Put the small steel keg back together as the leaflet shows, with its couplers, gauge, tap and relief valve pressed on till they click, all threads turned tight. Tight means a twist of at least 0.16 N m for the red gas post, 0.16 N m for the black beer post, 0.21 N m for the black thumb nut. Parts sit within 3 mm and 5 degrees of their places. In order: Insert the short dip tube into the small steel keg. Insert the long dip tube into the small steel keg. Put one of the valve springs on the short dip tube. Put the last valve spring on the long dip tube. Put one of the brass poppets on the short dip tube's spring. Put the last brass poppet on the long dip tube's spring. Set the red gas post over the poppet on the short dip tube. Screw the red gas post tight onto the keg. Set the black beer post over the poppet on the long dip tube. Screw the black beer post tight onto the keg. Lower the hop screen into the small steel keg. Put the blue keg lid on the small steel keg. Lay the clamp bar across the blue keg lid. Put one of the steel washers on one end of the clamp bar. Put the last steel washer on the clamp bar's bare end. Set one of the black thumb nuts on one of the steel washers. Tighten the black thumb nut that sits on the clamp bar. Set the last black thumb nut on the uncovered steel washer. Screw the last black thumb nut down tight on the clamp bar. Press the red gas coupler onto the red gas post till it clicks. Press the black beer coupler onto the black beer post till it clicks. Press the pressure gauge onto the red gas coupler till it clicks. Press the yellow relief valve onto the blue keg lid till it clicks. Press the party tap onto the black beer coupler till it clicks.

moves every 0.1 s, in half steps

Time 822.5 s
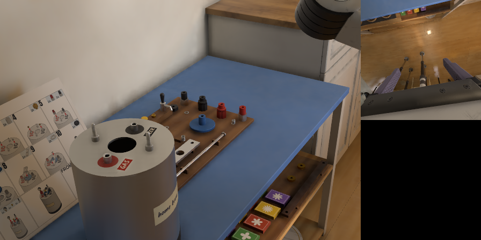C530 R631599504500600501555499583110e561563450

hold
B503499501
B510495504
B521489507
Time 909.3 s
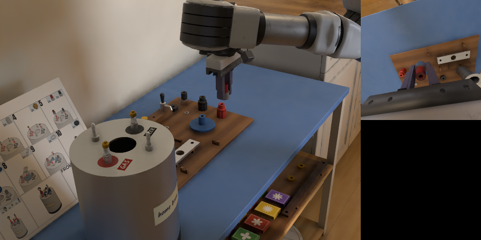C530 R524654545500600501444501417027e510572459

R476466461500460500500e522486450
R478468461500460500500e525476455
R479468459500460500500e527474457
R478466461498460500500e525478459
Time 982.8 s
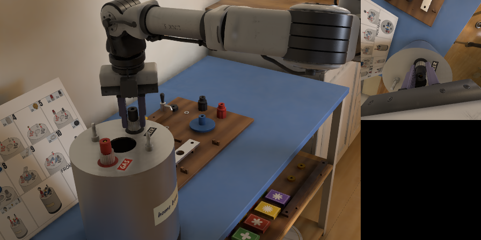C530 R470626464498600501600502496025e547563413

R500500500498610500500
R500500500498610502500
R500500500496610502500
R500500500496610502500
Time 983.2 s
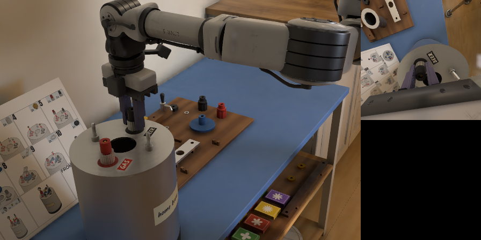C530 R470626464499600501568501427025e546568412

R500500500498610502500
R500500500498610502500e496524496
R500500500498610502500
R500500500498610502500
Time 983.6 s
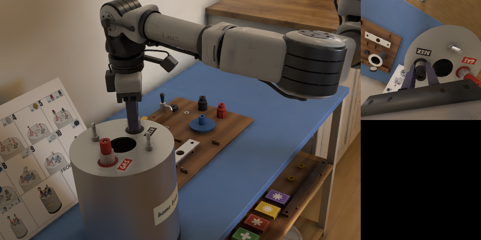C530 R470626464499600501496501400025e545573411

R500500500498610502500
R500500500498608502500
R500500502498608502500
R500500502498610502500
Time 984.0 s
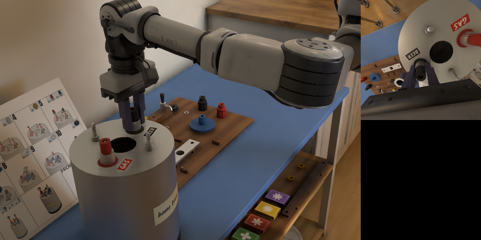C530 R470626464499600501427500432025e544576410

R500500502498610504500
R500500500498610504500
R500500500498610502500
R500500502498610502500
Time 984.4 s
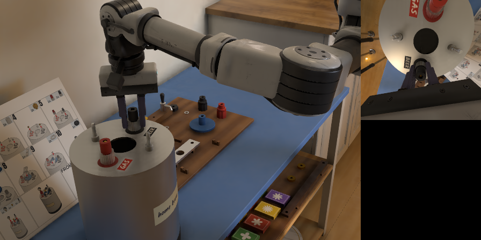C530 R470626464499600500400499504025e544579410

R500500502500610502500
R500500502500610502500
R500500502498610502500
R500500502500610502500
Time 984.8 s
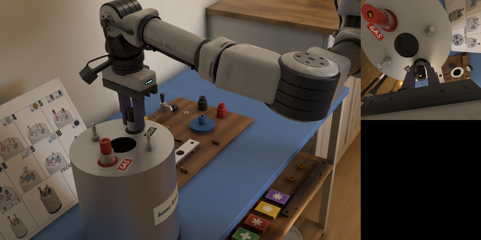C530 R470626464499600500432499573025e543581410

R500500502500610502500
R500500502500610502500
R500500502500610502500
R500500502500602504500
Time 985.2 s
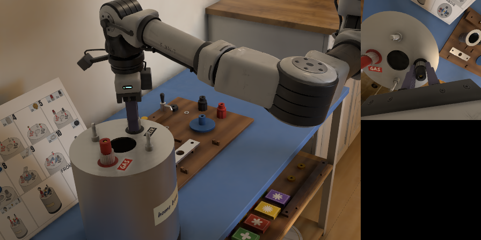C530 R470627464500600500504500600025e543583410

R500500502500566504500
R500500502500526502500
hold
hold
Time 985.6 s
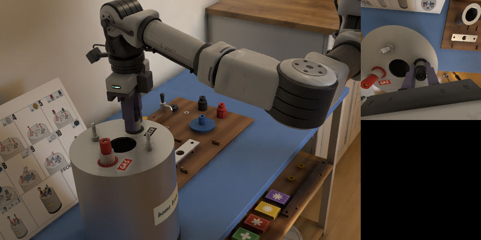C530 R470627464499600500533500594025e543584410

R500500500500500502511
hold
hold
hold
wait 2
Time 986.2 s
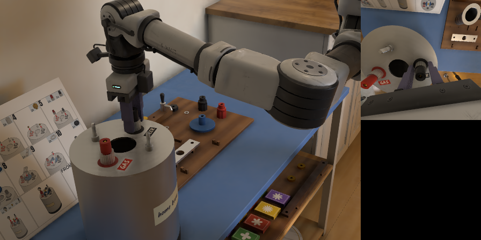C530 R470627464499600500533500594036e543584410

R500500500500492502500
R500500500500456500500
R500500500502416500500e500500500
R500500500502394500500
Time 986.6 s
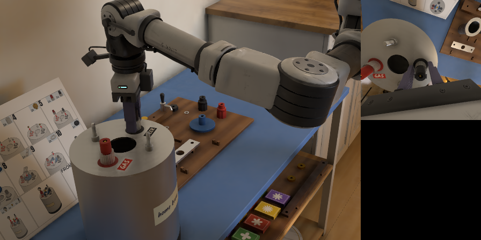C530 R470626464498600500503500600036e543584410

R500500500502390500500
R500500500502390500500
R500500500502390500500
R500500500502390500500
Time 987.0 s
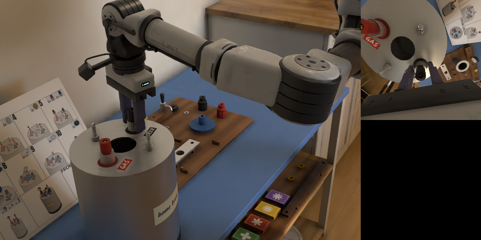C530 R470627464498600500432498573036e544582410

R500500500502392498500
R500500500502392498500
R500500500500390500500
R500500500500390500500e502492500
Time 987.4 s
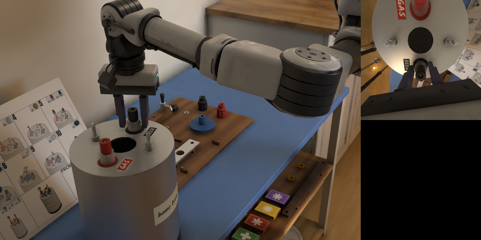C530 R470627464498600500400498504036e544579410

R500500500502390500500
R500500500502390500500
R500500498502390500500
R500500500502390500500
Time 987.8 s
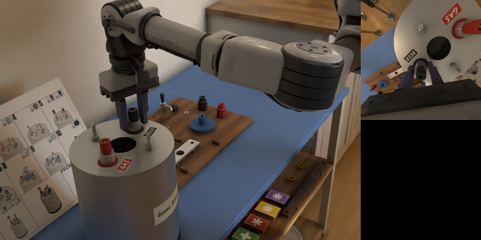C530 R470627464498600500427499432036e544576410

R500500500502390500500
R500498500500390500500
R500500500500392500500
R500500502502392500500
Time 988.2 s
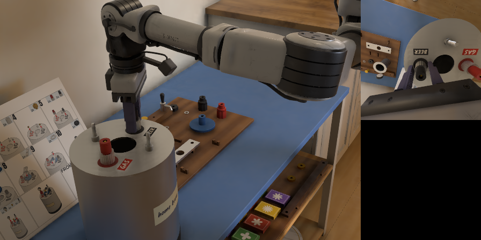C530 R470627464498600500497500400036e545572411

R500500500502390500500e502488502
R500500500502390500500
R500500500502390500500
R500500500500390500500
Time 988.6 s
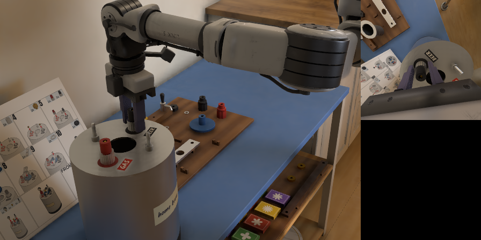C530 R470627464498600501568502427036e546569411

R500500500500398500500
R500500500500434500500
R500500500502474500500
hold
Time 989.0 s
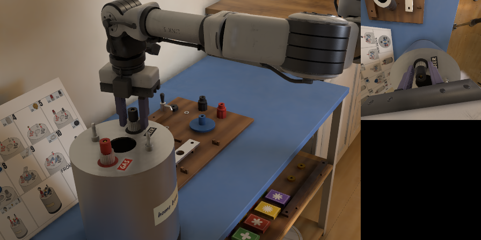C530 R470627464498600500595502468036e546566412

hold
R500500500500500500464
hold
hold
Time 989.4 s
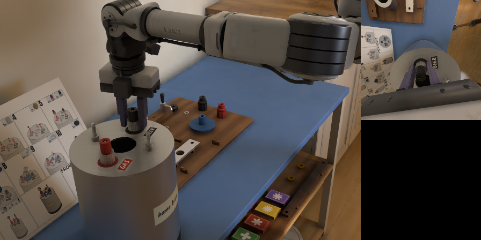C530 R470627464498600501595502468026e546566412

hold
hold
hold
R500500500500524500500
R500500500498566500500
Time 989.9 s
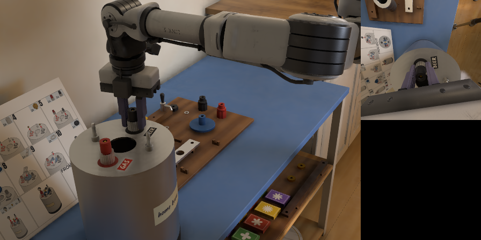C530 R470627464498600501593502463025e546566412

R500500500498598500500
R500500500498608500500
R500500500498610500500
R500500500498610502500
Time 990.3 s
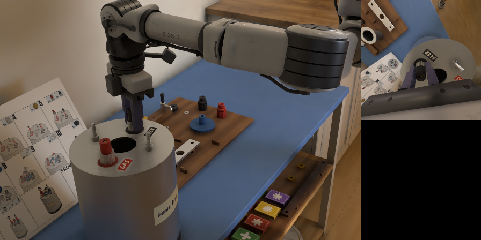C530 R470627464499600501544501410025e546570411

R500500500498610502500
R500500500498610502500
R500500500498612502500
R500500500498612502500
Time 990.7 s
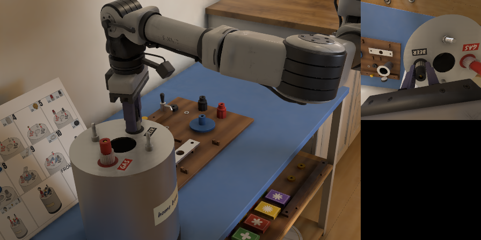C530 R470627464499600501467501406025e545574410

R500500502498610502500
R500500502498610502500
R500500502498610502500
R500500502498610502500
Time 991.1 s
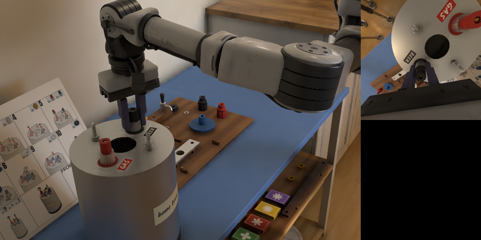C530 R470627464499600501410500457025e544577410

R500500502498610504500
R500500502498612504500
R500500502498612504500
R500500502498610504500
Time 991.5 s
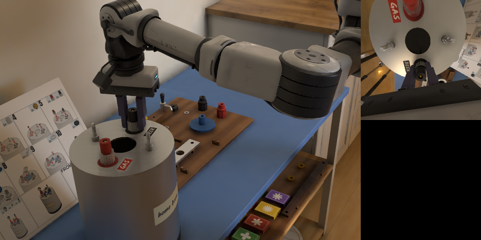C530 R470627464499600501406499534025e544580410

R500500502498610502500
R500500502498610502500
R500500502500610502500e500516498
R500500502500610502500
